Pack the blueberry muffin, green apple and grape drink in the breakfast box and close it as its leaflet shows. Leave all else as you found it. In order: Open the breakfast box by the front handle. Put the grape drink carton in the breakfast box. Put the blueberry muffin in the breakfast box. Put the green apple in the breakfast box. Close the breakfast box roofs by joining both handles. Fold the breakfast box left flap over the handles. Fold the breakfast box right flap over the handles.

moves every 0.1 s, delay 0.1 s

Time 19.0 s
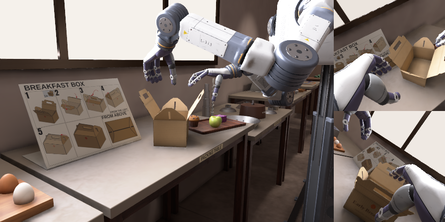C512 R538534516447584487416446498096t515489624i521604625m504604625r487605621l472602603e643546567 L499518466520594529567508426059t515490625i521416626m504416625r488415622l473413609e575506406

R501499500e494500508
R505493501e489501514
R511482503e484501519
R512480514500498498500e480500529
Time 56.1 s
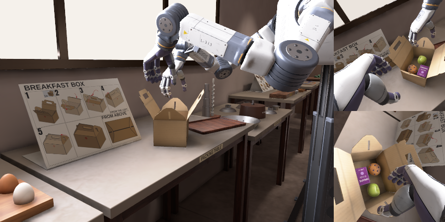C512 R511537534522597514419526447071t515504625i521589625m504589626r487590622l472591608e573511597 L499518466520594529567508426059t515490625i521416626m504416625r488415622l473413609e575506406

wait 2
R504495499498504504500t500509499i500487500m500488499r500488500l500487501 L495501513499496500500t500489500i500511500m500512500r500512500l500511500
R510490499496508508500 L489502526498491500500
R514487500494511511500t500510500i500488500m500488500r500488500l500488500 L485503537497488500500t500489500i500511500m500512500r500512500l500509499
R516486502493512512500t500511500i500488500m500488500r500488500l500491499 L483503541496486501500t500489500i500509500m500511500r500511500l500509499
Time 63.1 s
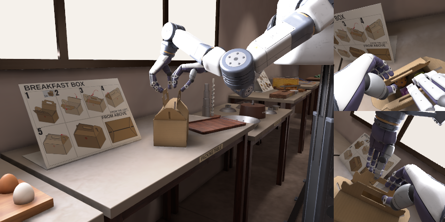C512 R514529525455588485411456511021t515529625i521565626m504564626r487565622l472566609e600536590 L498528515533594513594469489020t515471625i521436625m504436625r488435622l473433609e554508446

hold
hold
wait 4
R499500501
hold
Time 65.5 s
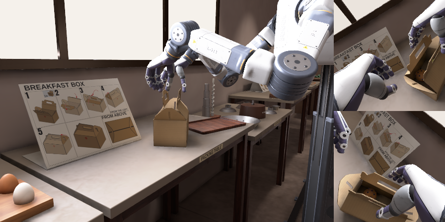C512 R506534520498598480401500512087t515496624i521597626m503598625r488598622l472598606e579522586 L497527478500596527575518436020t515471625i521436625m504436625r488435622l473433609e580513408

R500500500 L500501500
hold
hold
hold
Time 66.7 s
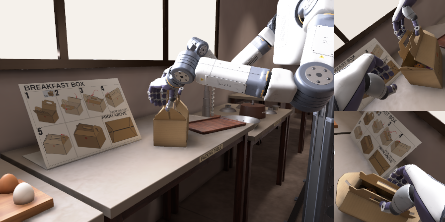C512 R506535520497598480401500512042t515518624i521575626m504573625r488573622l472574609e579522586 L499543472487590542542543420020t515470625i521436625m504436625r488435622l473433609e590521408

R500504500t500509500i500487500m500488500r500487500l500488500 L503530517505512509500
R499505500t500510500i500487500m500489500r500494500l500495500 L502523515503509507500
R499505500t500511500i500494500m500495500r500494500l500496500 L501513509502505505500
R500505500t501505499i500496499m500498499
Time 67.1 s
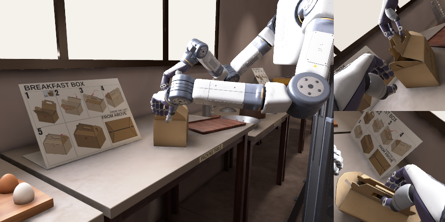C512 R505537520497598480401500512016t515529625i521561626m504561625r488562622l472564609e580523586 L500553478484586549527552419020t515470625i521436625m504436625r488435622l473433609e590526416

Rt502517494i500490496m500495498r500493500l500494500
Rt503526489i499484494m500492497
Rt503525489i499485494m500491497r500494499l500494500
Rt502521491i499486495r501494497
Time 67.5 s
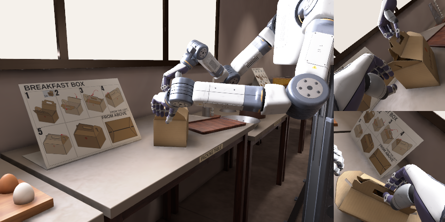C512 R505538520498598480401500512005t515537622i521556624m504557624r487557623l472558609e580523586 L500553478484585549526552419020t515470625i521436625m504436625r488435622l473433609e590526416

Rt502518493l500497500
R500498500t501515494i500488496m501494498r501496498
Rt501512496i500491497m501496499r500499500
R500497500t500507498i500495499m500498500r499500500 L501500499
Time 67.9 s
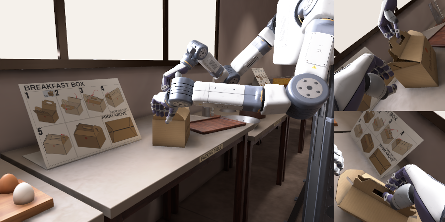C512 R505538520498598480401500512005t516536623i521556625m504556625r488555621l472555609e580523587 L500553478484585549526552419020t515470625i521436625m504436625r488435622l473433609e590526416

R500497500t499503499i499496499m500499500
R500497500t499501499i499498499m500500499
Rt499500500i500498499m500500499
Rt499499500i500499499r501500500
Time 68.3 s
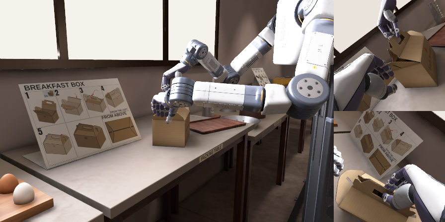C512 R505537520497598480401500512008t515534623i521556625m504557625r487556621l472555609e580523586 L500553477484585549526552419020t515470625i521436625m504436625r488435622l473433609e590526416

Rt499502500i500498500
Rt500506498i500497499m500499500r501499500
Rt500511497i500495498m500497499
Rt501517494i500491496m500496498r500498499
R500502500r500497499 L499499502499501500500
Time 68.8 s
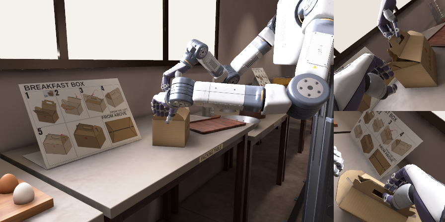C512 R505537520497598480401500512005t515536623i521556625m504556624r488555622l472555609e580523586 L500553477484585549526552419020t515470625i521436625m504436625r488435622l473433609e590526416

R500506500500501500500t501516494i499490496m500495498l500498500 L498496506499502500500
R501510500500502500500i499490497 L497494510500503500500
R501513500m501495499 L496494512500504500500
R500513500500502500500i499490497m501495499 L496493512500504500500
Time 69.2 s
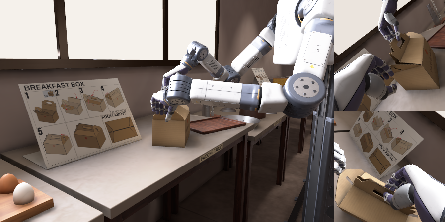C512 R505540520497598480401500514002t515538622i521554625m504555624r488554621l472553609e581524586 L499551481486586549523551418020t515470625i521436625m504436625r488435622l473433609e587526417

R500514501500502499500 L498492512
R500514500500503499500 L501493513
R501515500t502515495i500491496m500496498r500498499l501498500 L502493513
R501513501500502500500 L502494513
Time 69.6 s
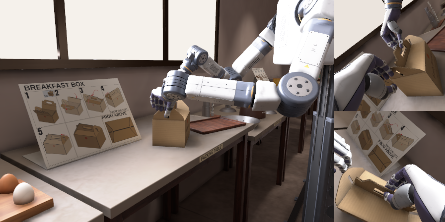C512 R505545520497598480401500517000t515539622i521553624m504553624r488553621l472553609e583525585 L499548485487586550522551417020t515470625i521436625m504436625r488435622l473433609e585525419

L502495513
R500505501 L502497512
hold
L500500503
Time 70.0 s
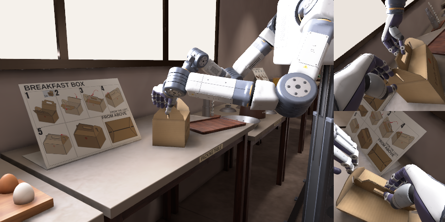C512 R505546520496598479402500518000t515538623i522552624m504553624r488553621l472552610e584526585 L500547490487586550522551417020t515470625i521436625m504436625r488435622l473433609e585526420

Li500499500
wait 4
L499501501
hold
Rm500496499l500498499
hold
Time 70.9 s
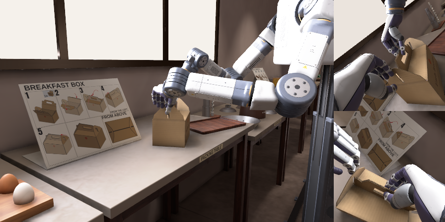C512 R505546520496598479402500518000t515538623i522552624m504553624r488553621l472552609e584526585 L500547490487586550522551417020t515471625i521436625m504436625r488435622l473433609e585526420

hold
R501505500 L500500502i500499501
R501506500 L500500504
R501507500 L501500506
R501507500 L501500507i500499500
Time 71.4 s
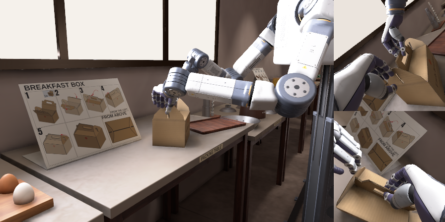C512 R506547520496598479402500518000t515538623i522552624m504552624r488553621l472552609e584526585 L500547491486586550522551417020t515471625i521436626m504436625r488435622l473433609e585526421

L501501507
L501501507e498499500
hold
Li500499500
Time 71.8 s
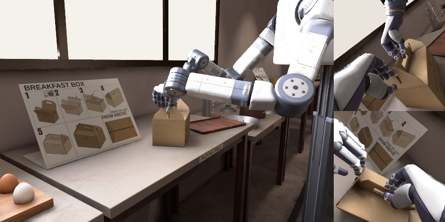C512 R506548520496598480402500518000t515538623i522552624m504552624r488553621l472552609e584527585 L501547494487586549522551417020t515471625i521436626m504436625r488435622l473433609e584526421

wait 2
L500502505
L501503509
L502504512
L502504511i500499500
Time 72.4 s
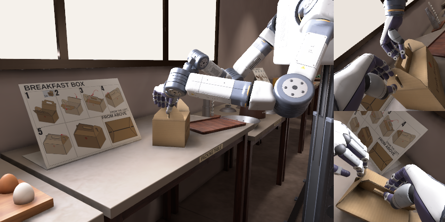C512 R506548520496598480402500518000t515538623i522552624m504552624r488553621l472552609e584527585 L501548496487586550522551417020t515471625i521436625m504436625r488435622l473433609e584527422

L501503508
hold
L501502502500501499500
Li501496501
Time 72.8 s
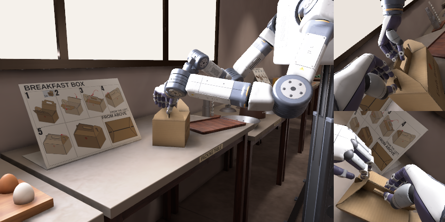C512 R506548520496598480402500518000t515538623i522552624m504552624r488553621l472552609e584527585 L501548498486586550522551417019t515471625i521438624m504436625r488435622l473433609e584527423

Li501495501
hold
Rt501507498i499496499m500498499r500499500 Li501494502
Rt501500500i500499500m500499500r500499500l501500500
Rt500498500i500502500m500502500r500502500l500502500 Li501494502
Rt500496500i501504500m500505500r500504500
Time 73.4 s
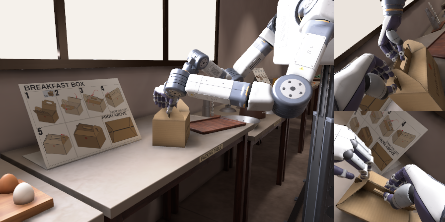C512 R506548520497598480402500518002t515536623i522553624m504553624r488553621l472552609e584527586 L501548498487586550522551417019t515471625i521437625m504436625r488435622l473433609e584527423

Rt500493500i500509500m500509500r500509500l499512500 L500502502i501494502
Rt500493501i500510501m500510501r500510501l500511500 Li501496501
Rt500496501l500508500 Li500498500
Rl501506500 Li500500499
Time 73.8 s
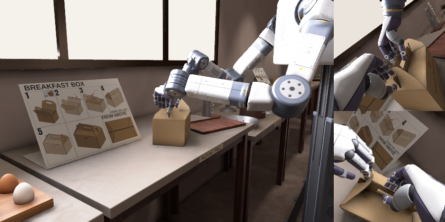C512 R506549520497598480402500518019t515529624i522563625m504563625r488563621l472563609e585527585 L501549498487586550522551417022t515471625i522432627m504436625r488435622l473433609e584527423

R501493503
R501480507i499500500e494494507 Li499503500
R503473518498500501500e498494518 Li499503500
R507475533494500503500 Li499503500
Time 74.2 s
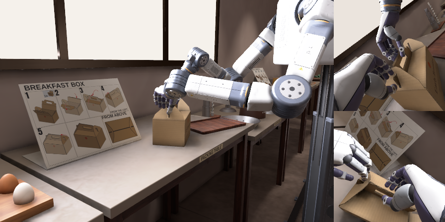C512 R506542523496598479402500518020t515529624i521564625m504564625r488564622l473567609e583525588 L501549498487586550522551417021t515471625i521434626m504436625r488435622l473433609e584527423

R511483547490500504500 Li500502499
R513489556487499505500
R514494559485499506500
R514496561485499506500
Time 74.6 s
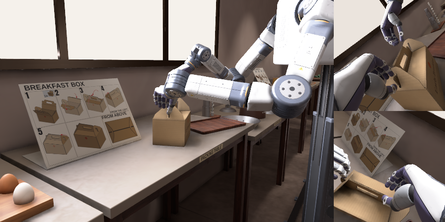C512 R511537543490592463402496518020t515529624i521564625m504564625r488564622l473567609e597527607 L501549498487586550522551417020t515471625i521436625m504436625r488435622l473433609e584527423

R513501556486499506500e551495548
R511510549487500505500e548493540
R508521535490500504500
R504530521494500502500
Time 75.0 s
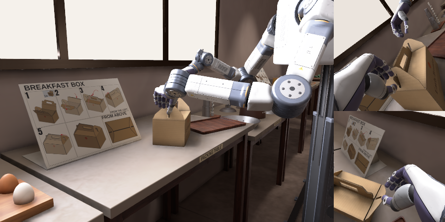C512 R515540562484584448402492518020t515529624i521564625m504564625r488564622l473567609e616526623 L501549498487586550522551417020t515471625i521436625m504436625r488435622l473433609e584527423

R501531504497500501500
R498527492
R497516483499500500500
R496503479 L500500500
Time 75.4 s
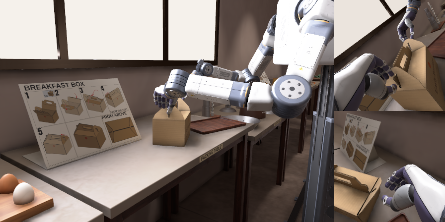C512 R515550560483582445402492518020t515529624i521564625m504564625r488564622l473567609e619529621 L501549498487586550522551417020t515471625i521436625m504436625r488435622l473433609e584527423

R496493476
R495489476
R496490477i500501500
R496493478
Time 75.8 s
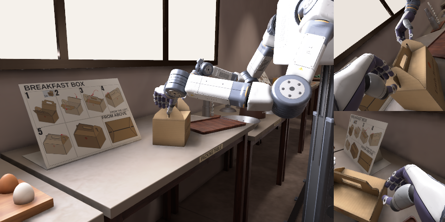C512 R513547551483582445402492518020t515529624i521564625m504564625r488564622l473567609e615531614 L501549498487586550522551417020t515471625i521436625m504436625r488435622l473433609e584527423

R497498481i501501500
R497500483
R497502485
R497504484
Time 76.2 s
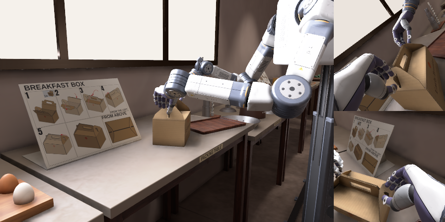C512 R512546544483582445402492518020t515529624i521564625m504564625r488564622l473567609e612533609 L501549498487586550522551417020t515471625i521436625m504436625r488435622l473433609e584527423

R498505487
R499504492i500500501
hold
Li500495502
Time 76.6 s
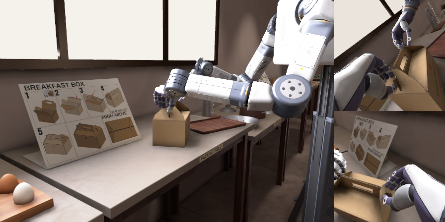C512 R511546542482582445402491519020t515529624i521563625m504564625r488564622l473567609e611534607 L501548498487586550522551417018t515471625i521440624m504436625r488435622l473433609e584527423

Li500494502
R500503498 L500501500i501493503
R501500504i500502500 L499497494i501492502
R502495511 L497493489i501492502
R503492515 L496491486
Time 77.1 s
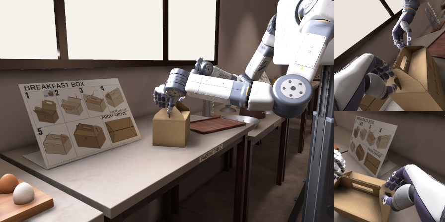C512 R511546543483582445402492518020t515529624i521565626m504564625r488564622l473567609e611534608 L501547496487586550522551417021t515471625i521433626m504436625r488435622l473433609e584527422

R503491514 L498491488i500502500
R502495508i500499500 L499494492i500503499
Li500503499
hold
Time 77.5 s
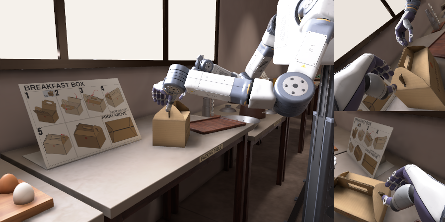C512 R512544547483582445402492518020t515529624i521564625m504564625r488564622l473567609e612532611 L500545492487586550522551417020t515471625i521435626m504436625r488435622l473433609e584525420

hold
hold
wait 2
R500502500 L501500500
hold
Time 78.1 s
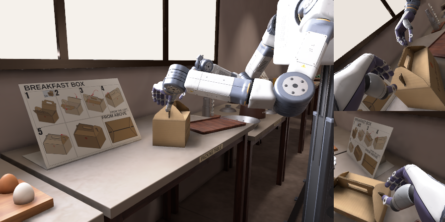C512 R512544547483582445402492518020t515529624i521564625m504564625r488564622l473567609e612532611 L500545493487586550522551417020t515471625i521435626m504436625r488435622l473433609e584525420

hold
hold
R506490507503497503500t500494500i500506500m500506500r500507500l500506500 L503491491500497500500t500506500i500495500m500495500r500495500l500494500
R512480515506494505500t500482500i500518500m500518500r500514500l500517500 L505481482499494499500t500517500i500483500m500483500r500489500l500485500
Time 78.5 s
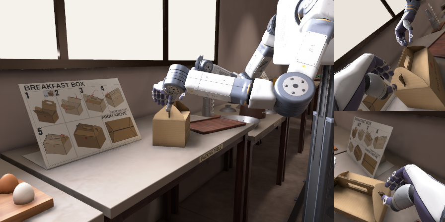C512 R513543547483582446402491517022t515528624i521565625m504565625r488566622l473568609e613532612 L501544492487586550522551417022t515472625i521434626m504435625r488434622l473432609e584525419

R516472521508492506500t500471500i500529500m500524500r500529500l498527498 L508473475498492498500t500528500i500472500m500474500r500472500l500477499
R518471522509491506500t501468500i500533499m500531501r500533501l498529493 L509470474498491497500t500535499i499469500m500468501r500470501l499474495
R518470523509491507500t501477499i500523498m500524500l500518494 L509470472498491497500t500526498i499478499m500474500r500476500l500480494
R517471522509491506500t500486498m500517499r500514499l501508496 L507471472498491497500m500484499r500487499
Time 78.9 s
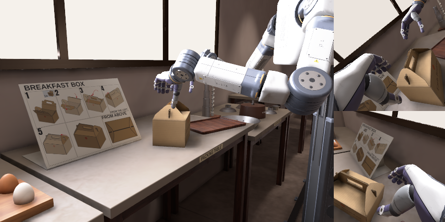C512 R519532556481587454402480504092t515494625i521601625m504599626r488601623l472599605e616524624 L504533481484588545534548419093t515508624i521399626m504400627r488402623l472403606e590520408

R515475518507492505500i500504499l500505497 L506475477499492497500i500495499r500491499
R511481514506494504500r500503499 L505481483499494498500l500498499
R506490508 L503490491t500501500
R502496503501499501500l500502499
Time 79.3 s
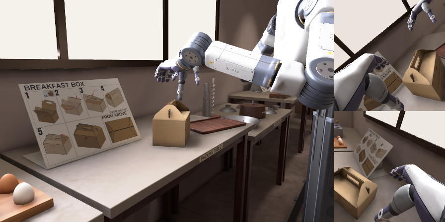C512 R524524563479589460403475494096t515488623i521605624m504606625r487607622l472602603e618518632 L506525474482589543542546422096t515512623i521395624m504394625r487393622l472398603e593516402

Ll500499500
hold
L500500500l500499499
Ll500499499
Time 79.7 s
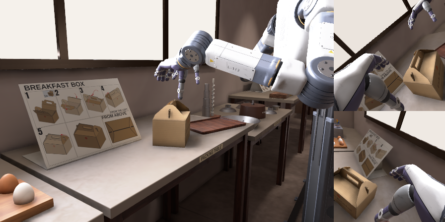C512 R524524563479589459403475494096t515488623i521605624m504606625r487607622l472604602e619517633 L506525474483589543542546422096t515512623i521394624m504394625r487393622l472397603e593516402

hold
hold
hold
hold
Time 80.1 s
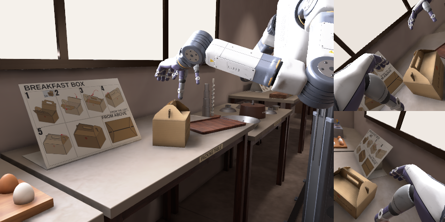C512 R524524563479589459403475494096t515488623i521605624m504606625r487607622l472604602e619517633 L506525474483589543542546422096t515512623i521394624m504394625r487393622l473399604e593516402

hold
hold
hold
hold
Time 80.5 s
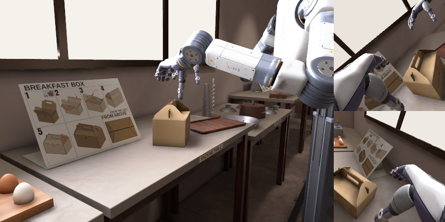C512 R524524563479589459403475494096t515488623i521605624m504606625r487607622l472604602e619517633 L506525474483589543542546422096t515512623i521394624m504394625r487393622l473399604e593516402

hold
hold
hold
hold
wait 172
done
